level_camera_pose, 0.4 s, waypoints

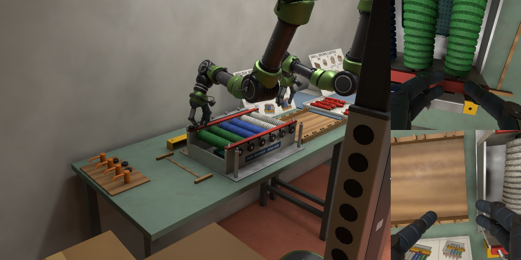R 445 556 1679, 0 100 0, -76 0 -65, 53, tips 0 -35 145, 12 35 147, -12 35 147. L 16 578 1450, 3 100 4, -70 5 -71, 26, tips 0 19 144, 12 -24 146, -12 -23 147. Base. Camera 719, 0 39 92, 100 0 0
R611639670500600500424500435053t500500500i500500500m500500500 L504644613503600504430505429026t500500500i500500500m500500500 B500500500

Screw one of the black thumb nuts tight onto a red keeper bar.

L495645609501600501430501429036t500511502m500501500 B499500501
